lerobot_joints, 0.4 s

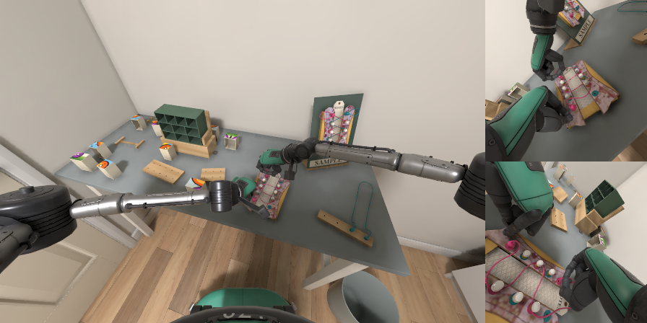R joints 80 44 -100 89 87 -30 -22, 541 -97 29, 12 -1 -99, 46 89 5, 0, tips 18 39 106, 19 50 107, 6 45 62, -10 43 56, -22 42 51. L joints 62 36 -90 115 21 -62 65, 420 -18 25, 6 -3 -100, -88 47 -7, 0, tips 8 -50 122, 18 -45 124, 6 -44 73, -10 -41 66, -22 -39 59. Torso joints 282. Base. Head 0 41. Camera 119 0 538, 69 0 -72, 0 -100 0
{"right_j1.pos": 80.1, "right_j2.pos": 43.7, "right_j3.pos": -100.0, "right_j4.pos": 88.7, "right_j5.pos": 87.4, "right_j6.pos": -30.1, "right_j7.pos": -22.2, "right_grip.pos": 0, "right_thumb_x.pos": 17.8, "right_thumb_y.pos": 38.9, "right_thumb_z.pos": 106.1, "right_index_x.pos": 19.5, "right_index_y.pos": 49.5, "right_index_z.pos": 107.4, "right_middle_x.pos": 6.3, "right_middle_y.pos": 45.0, "right_middle_z.pos": 62.5, "right_ring_x.pos": -10.0, "right_ring_y.pos": 42.9, "right_ring_z.pos": 55.9, "right_little_x.pos": -21.7, "right_little_y.pos": 42.0, "right_little_z.pos": 51.2, "left_j1.pos": 61.9, "left_j2.pos": 35.5, "left_j3.pos": -90.5, "left_j4.pos": 114.6, "left_j5.pos": 20.8, "left_j6.pos": -61.8, "left_j7.pos": 64.5, "left_grip.pos": 0, "left_thumb_x.pos": 7.7, "left_thumb_y.pos": -49.8, "left_thumb_z.pos": 121.8, "left_index_x.pos": 18.2, "left_index_y.pos": -45.0, "left_index_z.pos": 123.6, "left_middle_x.pos": 6.0, "left_middle_y.pos": -44.0, "left_middle_z.pos": 73.2, "left_ring_x.pos": -9.7, "left_ring_y.pos": -40.5, "left_ring_z.pos": 65.6, "left_little_x.pos": -21.6, "left_little_y.pos": -39.4, "left_little_z.pos": 59.4, "t1.pos": 282.2, "forward.pos": 0.0, "left.pos": 0.0, "turn_left.pos": 0.0, "pan.pos": 0.0, "tilt.pos": 41.3}

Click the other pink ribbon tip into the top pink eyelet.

{"right_j1.pos": 79.3, "right_j2.pos": 43.2, "right_j3.pos": -100.0, "right_j4.pos": 87.8, "right_j5.pos": 87.5, "right_j6.pos": -29.6, "right_j7.pos": -22.8, "right_grip.pos": 1, "right_thumb_x.pos": 18.8, "right_thumb_y.pos": 48.5, "right_thumb_z.pos": 100.9, "right_index_x.pos": 21.4, "right_index_y.pos": 40.6, "right_index_z.pos": 101.4, "right_middle_x.pos": 6.3, "right_middle_y.pos": 44.7, "right_middle_z.pos": 62.7, "right_ring_x.pos": -10.1, "right_ring_y.pos": 43.2, "right_ring_z.pos": 55.7, "right_little_x.pos": -21.2, "right_little_y.pos": 41.6, "right_little_z.pos": 51.5, "left_j1.pos": 61.6, "left_j2.pos": 35.6, "left_j3.pos": -90.8, "left_j4.pos": 113.7, "left_j5.pos": 20.7, "left_j6.pos": -61.3, "left_j7.pos": 64.4, "left_grip.pos": 0, "left_thumb_x.pos": 15.2, "left_thumb_y.pos": -43.4, "left_thumb_z.pos": 124.8, "left_index_x.pos": 17.2, "left_index_y.pos": -50.1, "left_index_z.pos": 125.3, "left_middle_x.pos": 6.0, "left_middle_y.pos": -43.5, "left_middle_z.pos": 73.3, "left_ring_x.pos": -9.7, "left_ring_y.pos": -40.7, "left_ring_z.pos": 65.3, "left_little_x.pos": -21.4, "left_little_y.pos": -39.4, "left_little_z.pos": 59.1, "t1.pos": 281.8, "forward.pos": 0.0, "left.pos": 0.0, "turn_left.pos": 0.0, "pan.pos": 0.0, "tilt.pos": 41.2}
